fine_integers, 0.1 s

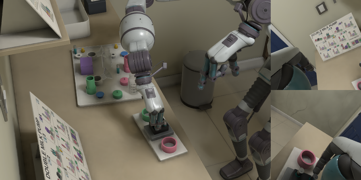R 734 77 81, -1 5 -100, 26 96 4, 6, tips 21 41 153, 24 78 155, 9 56 78. L 645 295 413, 0 0 -100, -100 0 0, 83, tips 22 14 152, 22 -126 154, 8 -54 93. Base. Camera 1371 1058 1213, -38 -67 -64, -87 50 -1
73369,7707,8055,-4104,-30966,-740,573,2116,4098,15266,2392,7810,15453,890,5612,7841,64458,29524,41336,-22212,22193,-49,8310,2154,1378,15186,2194,-12553,15409,813,-5393,9308,0,0,0

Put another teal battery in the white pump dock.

73343,7663,8404,-4103,-30965,-739,812,2121,3846,15261,2391,7855,15455,890,5512,8539,64430,29506,41327,-22212,22194,-48,8336,2152,1366,15190,2175,-12960,15252,811,-5391,9296,-8,3,0
